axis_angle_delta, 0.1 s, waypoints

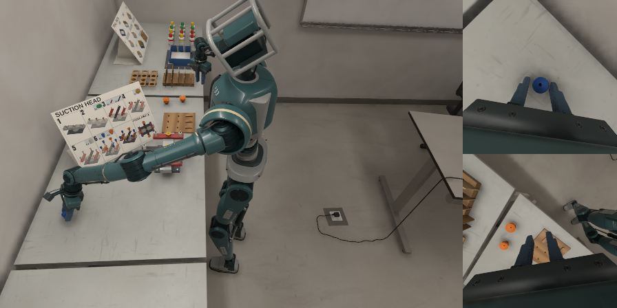R 321 -410 1044, 1 0 -100, -93 37 -1, 25. L 632 450 880, 28 30 -91, 73 -69 0, 40. Base. Camera -84 974 1970, 9 -69 -72, -97 -21 7

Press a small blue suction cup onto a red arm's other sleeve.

right position: 0.0 0.0 0.1; rotation: 0.54 0.71 0.45 0.6
left position: 0.2 0.2 -0.6; rotation: -0.50 -0.12 0.86 0.8; gripper: 1.5
base: 0.0 0.0 0.0
